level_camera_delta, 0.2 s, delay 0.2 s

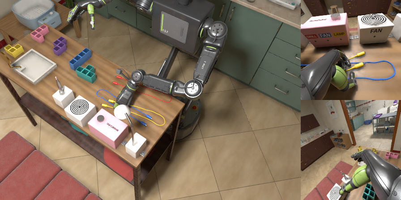R -297 850 995, -25 59 -77, -96 -4 28, 96, tips 15 -12 123, 21 106 124, 4 106 125, -13 107 122, -28 104 102. L -157 1277 843, -43 88 21, 30 -8 95, 9, tips 18 -30 107, 18 -64 108, 6 -43 74, -10 -40 66, -21 -39 59. Base. Camera 1277, 2 83 56, 100 -3 0

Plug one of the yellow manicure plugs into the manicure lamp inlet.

R500500500500500500500 L501504500500500500501t500501500i500500500m500500500r500500500l500500500 B500500500
